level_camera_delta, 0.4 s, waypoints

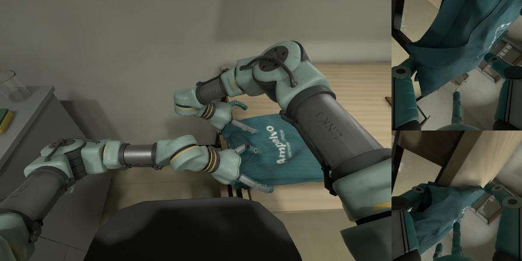R 169 511 453, 82 56 11, 55 -83 8, 116, tips 0 -66 146, 57 33 147, -57 33 147. L 172 508 255, 85 53 4, 22 -42 88, 115, tips 0 66 147, 57 -33 147, -57 -33 146. Base. Head -3 50. Camera 536, 0 77 64, 100 0 0

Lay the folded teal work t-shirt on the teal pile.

R491491500500500500501t500500500i500500500m500500500 L495492499500500500501t500500500i500500500m500500500 B500500500 E501500
